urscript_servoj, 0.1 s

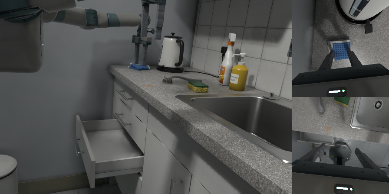R joints 107 8 -83 95 108 -97 90, 517 69 1142, 0 0 -100, 0 -100 0, 128. L joints 81 53 -72 52 79 -95 20, 692 614 952, 0 1 -100, 38 -92 0, 54. Torso joints 706. Camera 137 -838 1168, 38 89 -27, 93 -37 9
servoj([1.8692, 0.1375, -1.4539, 1.6654, 1.8804, -1.6938, 1.5635]) # right
rq_move(0) # right
servoj([1.4216, 0.9221, -1.2562, 0.9007, 1.3702, -1.6585, 0.3451]) # left
rq_move(148) # left
set_torso([0.706])

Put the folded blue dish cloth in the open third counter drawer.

servoj([1.3878, 0.9296, -1.2540, 0.9142, 1.3811, -1.6349, 0.3430]) # left
